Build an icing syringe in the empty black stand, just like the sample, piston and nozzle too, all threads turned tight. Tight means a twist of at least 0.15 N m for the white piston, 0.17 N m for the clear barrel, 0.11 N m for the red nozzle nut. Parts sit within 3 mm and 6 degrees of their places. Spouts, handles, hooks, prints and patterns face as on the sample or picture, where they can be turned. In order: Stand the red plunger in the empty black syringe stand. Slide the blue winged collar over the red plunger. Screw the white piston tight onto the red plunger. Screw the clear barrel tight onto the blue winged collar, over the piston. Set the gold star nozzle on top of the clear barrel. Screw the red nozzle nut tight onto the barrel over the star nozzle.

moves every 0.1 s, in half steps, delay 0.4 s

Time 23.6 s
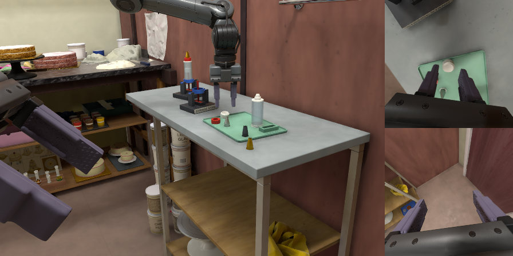C519 R477534312573568503505498400094e447441257 L524572508500600504600500505041e454483512

L498516501512466504500
L500516500510474503500
L499518503
L498518505
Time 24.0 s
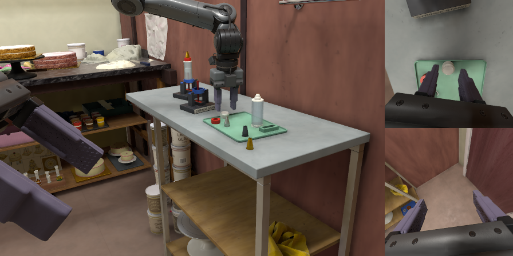C519 R477534312573568503505498400094e447441257 L524575508495599513595500531041e457485507

L499514503500500500500
L500508500
hold
hold
